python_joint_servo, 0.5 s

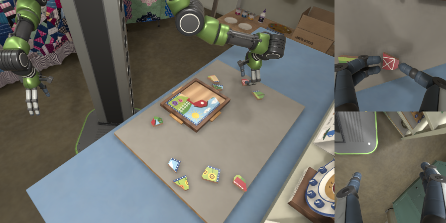R joints -8 -30 110 1 -106 1, 237 -195 794, 24 4 -97, 96 12 24, 126, tips 0 -75 146, 12 74 147, -12 74 147. L joints 86 26 57 -36 -100 -67, 53 727 842, 0 -1 -100, -94 -34 0, 35, tips 0 26 129, 12 -26 130, -12 -26 130. Torso joints 726. Base. Camera 848 351 1496, -65 1 -76, -4 100 5
right.servo_j([-0.143, -0.530, 1.924, 0.016, -1.847, 0.019])
right.gripper.move(0.126)
right.move_thumb(0.000, -0.075, 0.146)
right.move_index(0.012, 0.074, 0.147)
right.move_middle(-0.012, 0.074, 0.147)
left.servo_j([1.498, 0.450, 0.993, -0.636, -1.738, -1.168])
left.gripper.move(0.035)
left.move_thumb(0.000, 0.026, 0.129)
left.move_index(0.012, -0.026, 0.130)
left.move_middle(-0.012, -0.026, 0.130)
torso.move(0.726)
base.move(0.000, 0.000, 0.000)

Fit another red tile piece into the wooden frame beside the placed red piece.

left.servo_j([1.499, 0.469, 0.912, -0.631, -1.686, -1.130])
left.move_thumb(0.000, 0.026, 0.130)
left.move_index(0.012, -0.025, 0.130)
left.move_middle(-0.012, -0.025, 0.130)
